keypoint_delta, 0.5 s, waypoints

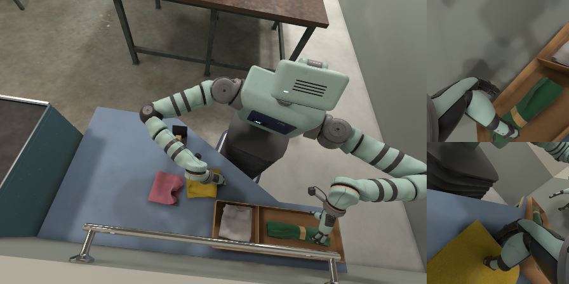R 103 859 214, -5 100 0, 99 5 -12, 35, tips 13 16 104, 18 63 105, 3 64 105. L 453 733 28, 0 100 0, 11 0 99, 74, tips 13 4 104, 18 -82 106, 4 -83 105. Base. Camera 875, 10 90 43, 99 -11 0

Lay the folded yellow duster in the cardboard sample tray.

R498503500500502500509500499t500500500i500500500m500500500 L500500500501500505500500496t500499500i500500500m500500500 B500500500
